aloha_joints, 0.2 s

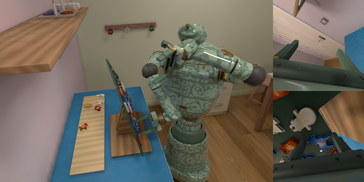R joints 112 -18 -145 95 -154 123 51, 519 -111 116, 68 -67 -29, 7 45 -89, 74. L joints 124 30 -80 101 66 -85 -158, 629 76 562, 97 -17 -16, -20 -29 -94, 110. Torso joints 280. Base. Camera 1218 430 862, -68 -54 -49, -60 80 -4
[2.165, 0.515, -1.391, 1.760, 1.159, -1.480, -2.759, 1.00, 1.958, -0.310, -2.528, 1.656, -2.684, 2.145, 0.883, 0.67, 0.280, 0.000, 0.000, 0.000]

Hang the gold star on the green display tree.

[2.166, 0.515, -1.391, 1.760, 1.159, -1.481, -2.759, 1.00, 2.002, -0.321, -2.468, 1.711, -2.649, 2.165, 0.872, 0.67, 0.280, 0.000, 0.000, 0.000]
